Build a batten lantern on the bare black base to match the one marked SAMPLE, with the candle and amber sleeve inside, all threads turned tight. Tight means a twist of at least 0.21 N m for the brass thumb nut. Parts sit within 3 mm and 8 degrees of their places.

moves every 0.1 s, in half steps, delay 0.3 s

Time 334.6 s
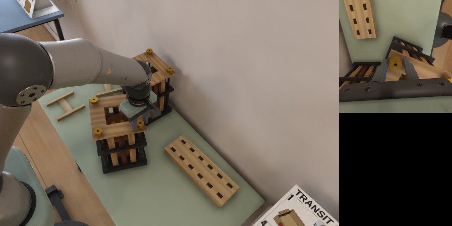C551 R486675380501600500451501413036e451561317

R500500500500426500500
R500500502500460500500
R500502500500492500482
R500500500500528500500
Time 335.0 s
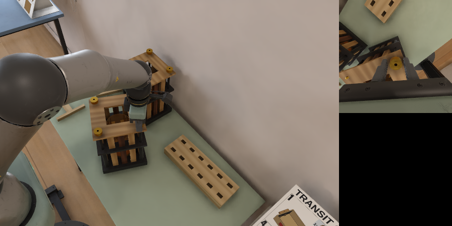C551 R487675380500600500513500401036e456564312

R500500500500562500500
R498500500500586500500
R500500500500600500500
R500498500500606500500
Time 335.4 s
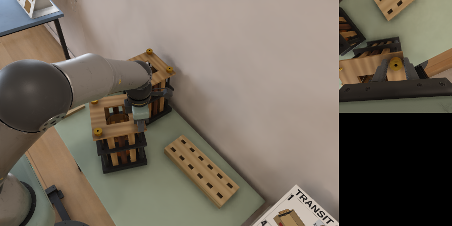C551 R487675380500600500508500400036e455563314

R500500502500606500500
R500498502500606500500
R500498502500606500500
R500498500502606500500e482492517
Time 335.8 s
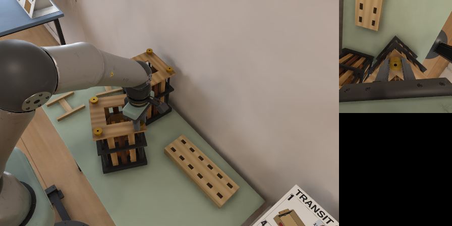C551 R486675380500600500436500423027e449560320

R500498500502606500500
R498498500500606500500
R498498500500608500500
R498498500500606500500
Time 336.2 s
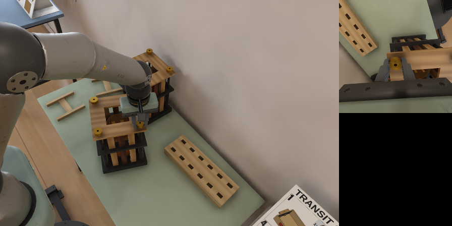C551 R487675380500600500400500494027e445558325

R498498500500606500500
R498498500502606500500
R498498500502606502500
R498498502500606502500
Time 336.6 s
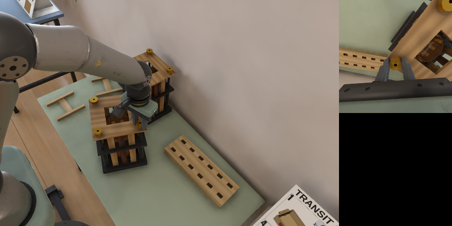C551 R487675380501600500428500569027e440557330

R498498502500606502500
R498498502502608500500
R498498502502608500500
R498498502502606500500
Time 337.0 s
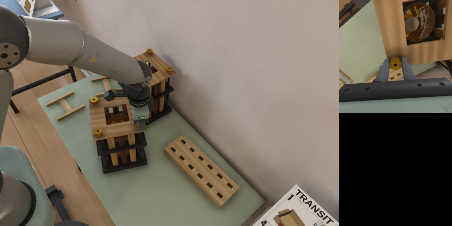C551 R487675380500600500502500600027e437556334

R498498502502606500500e489500510
R498498502502606500500
R498498502502606500500
R498498502502606500500
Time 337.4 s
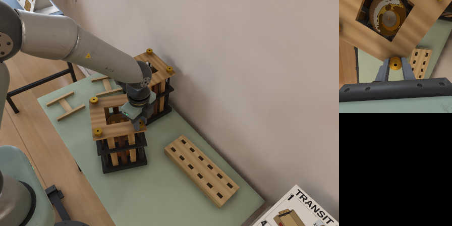C551 R487675380501600500575500566027e433556338

R498498502502604500500
R499498504502592500500
R498498502502572500500
R498498502502542500500
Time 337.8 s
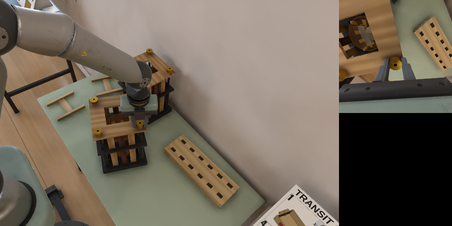C551 R487675380500600500600500490027e430556342

hold
hold
R500498502500468500510
R500498502500436500500
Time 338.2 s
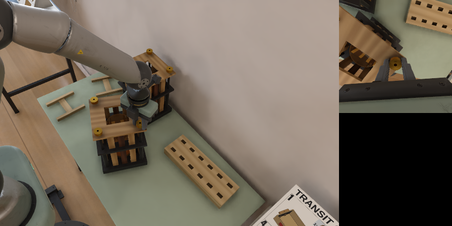C551 R487675380500600500585500448027e429557344

R500498502500412500500
R500500500500398500500
R500500500500394500500
R500500500500394500500
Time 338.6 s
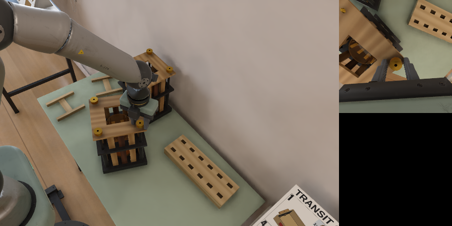C551 R486675380500600500597500477037e430556342

R500500500500394500500
R500500500500394500500
R500500500500392500500e519500477
R500500500500392500500
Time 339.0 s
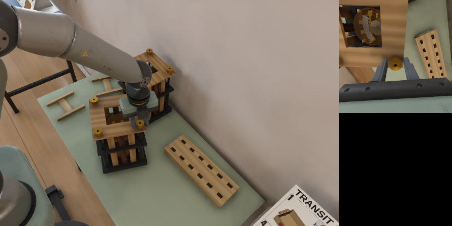C551 R487675380500600500583500555037e433556338

R500500498500394500500
R498500500500394498500
R500500500500394500500
R500502500500394500500
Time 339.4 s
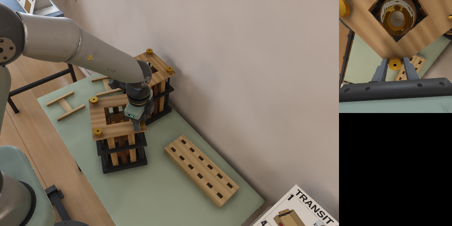C551 R487675380500600501515499599037e437556333

R500502500500394500500
R500500500500394498500
R500498500500394498500
R500500500498394500500e523506474
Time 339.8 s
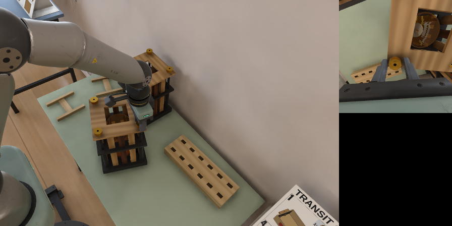C551 R486675380500600501438500579037e440557330

R500500500498394500500
R502500500500394500500
R500500500500392500500
R500502500500394500500
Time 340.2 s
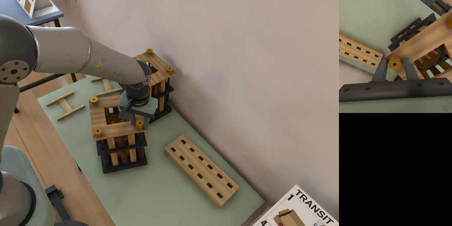C551 R486675380500600500400500508037e445558325

R500500500500394500500
R500500500500394498500
R500500500500394498500e528516470
R500500498500396500500
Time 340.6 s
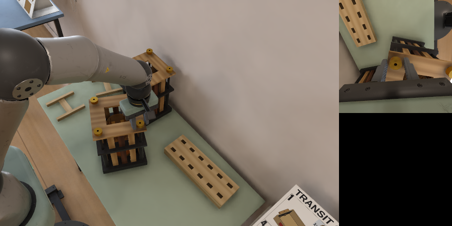C551 R487675380500600500427500432037e450560319

R500500498500408500500
R500500500500428500500
R500500502500460500500
R500502500500492500481
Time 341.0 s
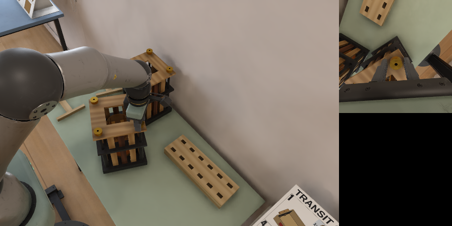C551 R487675380500600500498500400037e455564313

R498500500500528500500
R500500500500560500500
R498500502500586500500
R498500502500602500500
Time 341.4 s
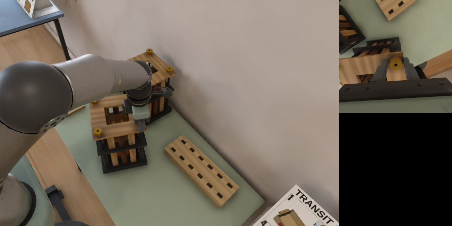C551 R487675380500600500514500401026e456564312

R498500502502606502500
R498500502502608502500
R500500502500608500500
R500498500500606500490
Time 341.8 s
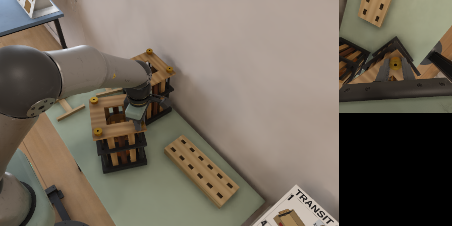C551 R487675380500600500454500411026e450561318

R500498500500606500500
R500498500500606500500
R500498500500606502500
R498498500500608502500
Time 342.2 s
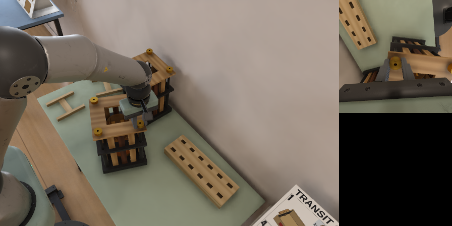C551 R487675380500600501403501474025e445558324

R498498500500608500500e486496514
R498498500500606502500
R498498500502606502500
R498498500502606502500
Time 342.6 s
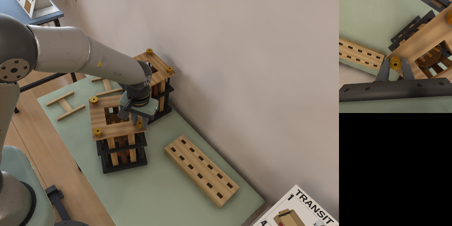C551 R487675380501600500416500554025e441557329

R496498501502606502500
R496498501502606502500
R496498503502606502500
R496498503502608502500
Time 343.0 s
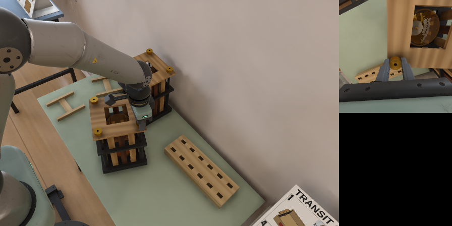C551 R487675380501600500482500598025e437557333

R496498503502608502500
R496498503502606500500
R496498503502606500500
R499498504502608500500
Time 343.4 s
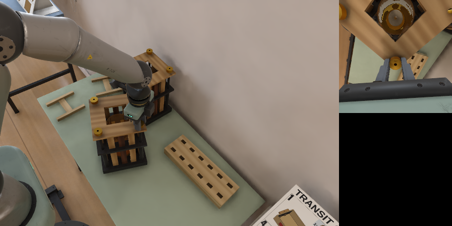C551 R487675380500600500560500580025e434556337

R499498504502608500500
R499498504502604500500
R499498504502590500500
R499498504502572500500
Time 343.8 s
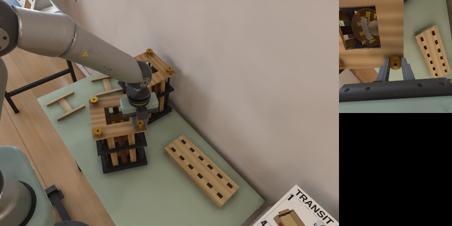C551 R487675380500600499600500510025e431557342

R501498504502542498500e498498498
hold
hold
hold
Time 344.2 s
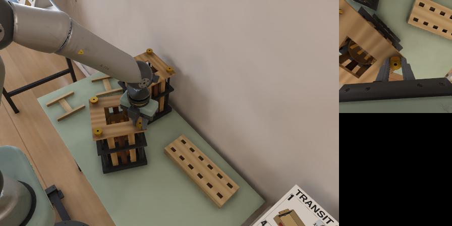C551 R486675380500600500587500450025e429557344

R500500500500500500500
hold
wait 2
R500498502502468500511
R501498504502434498500
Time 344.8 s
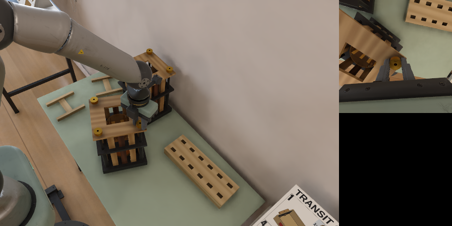C551 R486675380500600500585500447025e429557344

R501498504502412498500
R500500500500400500500
R500500498500396500500
R500500500500394500500
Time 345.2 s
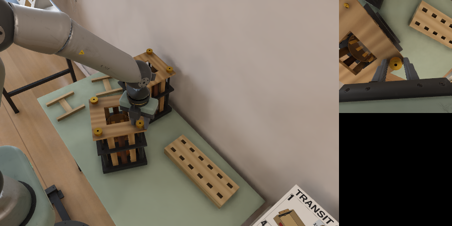C551 R486675380501600501599499488036e430556341

R500500500500394500500
R500500500500394500500
R500500500500392500500
R500500500498392500500
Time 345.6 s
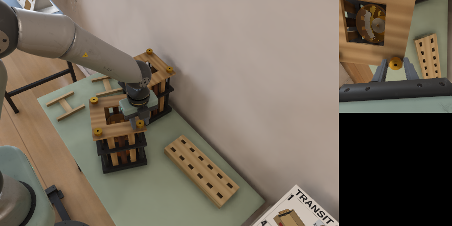C551 R487675380500600501577499564036e434556337

R500500500498394498500
R500500500500394500500e519502477
R500500500500394500500
R502502500500394500500
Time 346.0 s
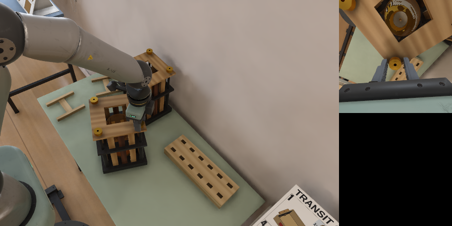C551 R487675380501600500505500600036e436556334

R498500500500394500500
R500500500500394500500
R500500500500394500500
R500500500500394500500
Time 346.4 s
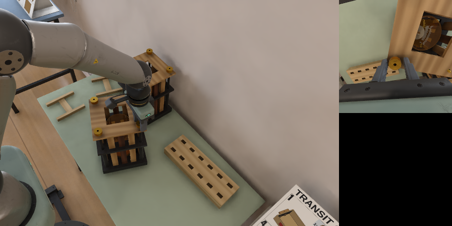C551 R486675380500600501430500572036e441557329

R500500500500394498500
R500500500500394498500e523508474
R500500500500392500500
R500500498500394500500
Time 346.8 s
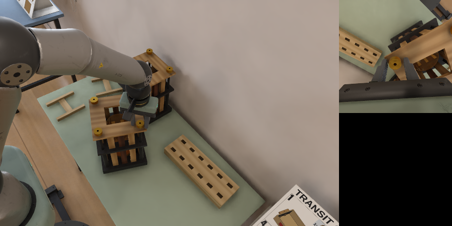C551 R487675380500600501400500498036e444558325

R500500500500394500500
R500500500500394500500
R502500500500394498500
R500500500500396498500
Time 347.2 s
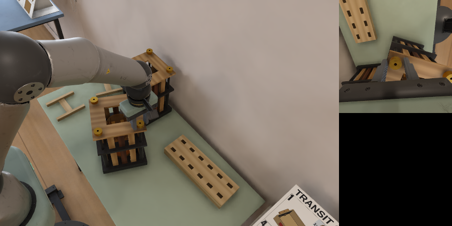C551 R486675380500600501434501425036e450560319

R498502500500408500500
R500502500500428500500
R500500500500460500500
R498500500500492500482e507506493
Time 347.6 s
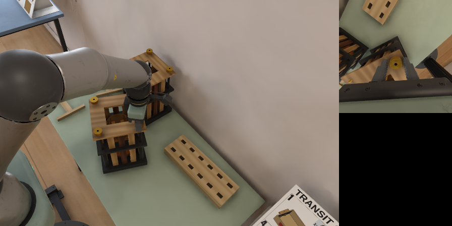C551 R486675380500600501506501400036e455564313

R500500500500528500500
R500500502500560500500
R500500502500586500500
R500500502500602500500
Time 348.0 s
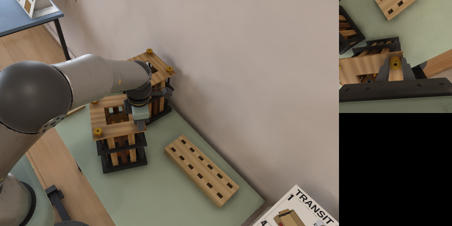C551 R486675380500600500514500401025e456565312

R500500502500606500490
R500500502500606500500
R500500502502606500500
R500500502502608500500
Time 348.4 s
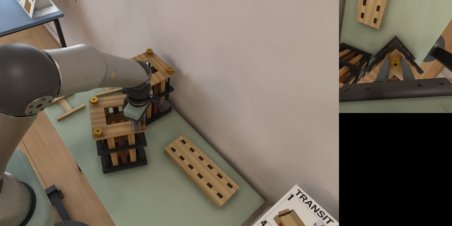C551 R486675380500600500444500417025e451561318

R500500500502606500500
R500500500502606500500
R498500500502606500500
R498500500502606502500
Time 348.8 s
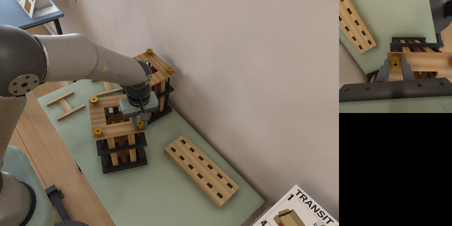C551 R487675380500600500401501484025e445558324

R498498500500608502500
R498498500500608502500e488496514
R498498500502606502500
R498498500502606502500
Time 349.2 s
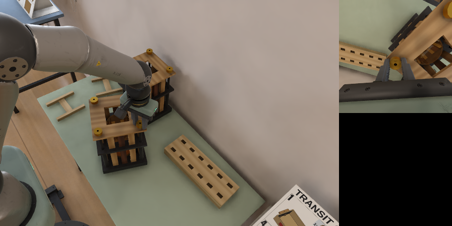C551 R487675380501600500422500562025e441557329

R498498502502606502500
R498498502502606502500
R498498502502608500500
R498498502502606500500
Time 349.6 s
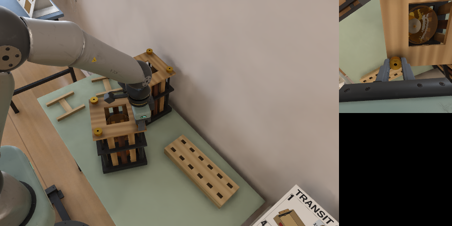C551 R487675380501600500492500600025e438557333

R498498502502606500500
R498498502502606500500
R498498502502606500500
R498498502502606500500
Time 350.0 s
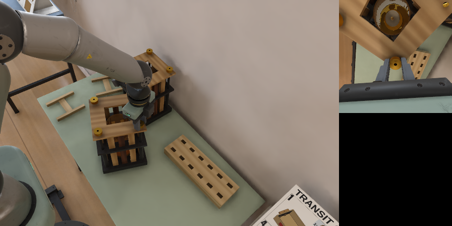C551 R487675380500600500568500573025e434556337

R498498502502608500500
R499498504502604500500e487500510
R499498504502590500500
R499498504502572498500
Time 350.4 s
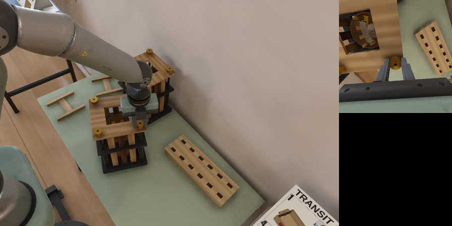C551 R487675380500600500600500500025e431557342

R501498504502542498500
R500498502502514500500
hold
hold
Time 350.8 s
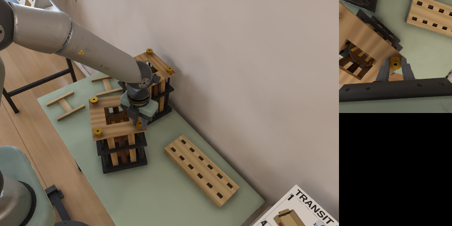C551 R487675380500600500586500449025e429557344

R499498504502468500511
R499498504502436500500
R500498502500412500500
R502500498500398500500
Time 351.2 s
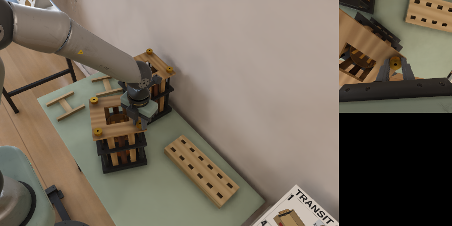C551 R487675380500600500590500456025e429557343

R500500500500394500500
R500500500500394500500
R500500500500394500500
R500500500500394500500
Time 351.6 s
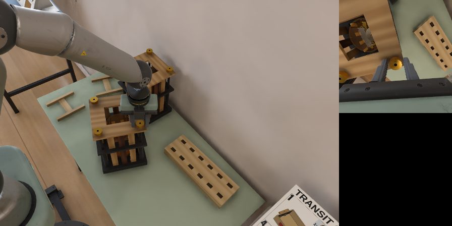C551 R486675380500600500596500528036e432556340

R500500500500394500500
R500500500500392500500e519500477
R500500500500392500500
R500502498500394500500
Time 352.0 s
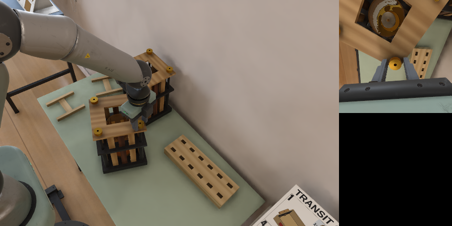C551 R486675380500600500545500589036e435556336

R500502500500394500500
R500500500500394500500
R500498500500394500500
R500500500500394500500
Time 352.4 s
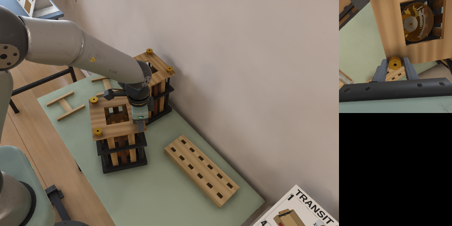C551 R486675380500600500465500594036e439557331

R500500500500394498500
R500500500500394498500e521506477
R500500500500394500500
R502500500500394500500
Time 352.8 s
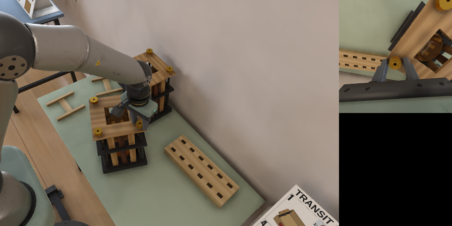C551 R487675380500600501408500538036e442557327

R500500500500392500500
R498500500498392500500
R500500500500394498500
R500500500500394498500
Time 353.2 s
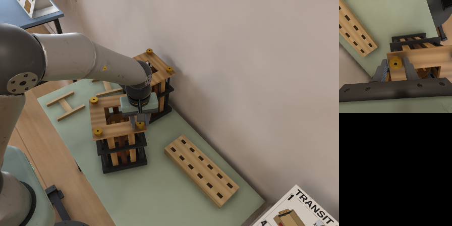C551 R486675380500600501409500457036e447559322

R500500498500394500500e530516469
R500502500500398500500
R500502500500410500500
R500500500500428500500
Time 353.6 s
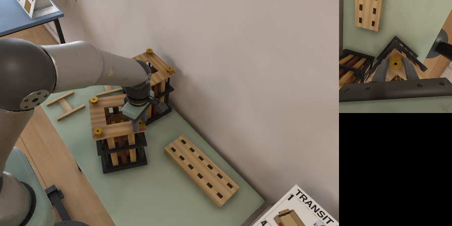C551 R486675380500600500470500405036e452562316

R502500500500458500500
R500500500500492500482
R498500502500528500500
R498500502500560500500
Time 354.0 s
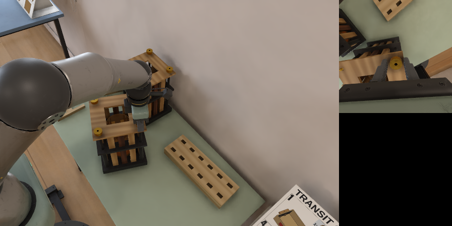C551 R487675380500600500523500403036e457565312

R498500502500584500500
R498500502502600500500
R498500502502606500490
R498500502500606500500
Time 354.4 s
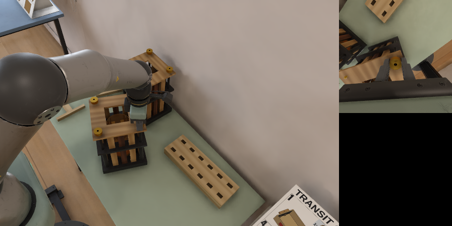C551 R487675380500600500483500401026e453562315

R498500502500606500500
R498500502502608500500e481492519
R498500502502606500500
R498500502502606500500
